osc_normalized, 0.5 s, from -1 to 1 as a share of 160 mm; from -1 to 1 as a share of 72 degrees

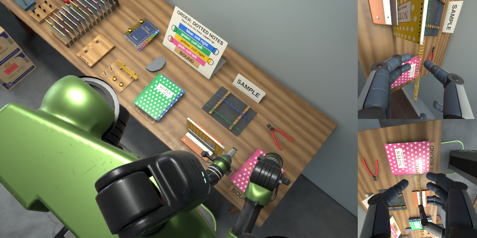R 390 -149 229, 0 0 -100, -100 4 0, 37, tips 0 -27 145, 12 26 147, -12 26 147. L 372 -23 177, 63 0 -78, 78 -2 63, 25, tips 0 22 145, 12 -21 147, -12 -21 146. Base. Camera 46 -53 1336, 26 23 -94, 65 -76 -1

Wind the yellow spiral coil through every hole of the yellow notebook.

[0.000, 0.000, 0.000, 0.000, 0.000, 0.000, 0.42, 0.000, 0.000, 0.000, 0.000, 0.000, 0.000, 0.000, 0.000, 0.000, -0.019, 0.020, 0.057, 0.452, -0.247, -0.107, 0.60, 0.000, 0.000, 0.000, 0.000, 0.000, 0.000, 0.000, 0.000, 0.000, 0.000, 0.000, 0.000]
